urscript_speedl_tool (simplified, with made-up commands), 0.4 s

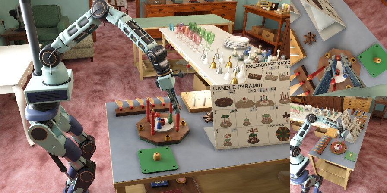R 141 633 1125, 34 94 -6, -18 0 -98, 16. Base. Camera 794, -1 45 89, 100 2 0

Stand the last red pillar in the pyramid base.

speedl(in_tool([-0.008, 0.000, 0.023, 0.00, 0.00, 0.00]), a=5)
rq_move(240)
set_base([0.000, 0.000, 0.000])
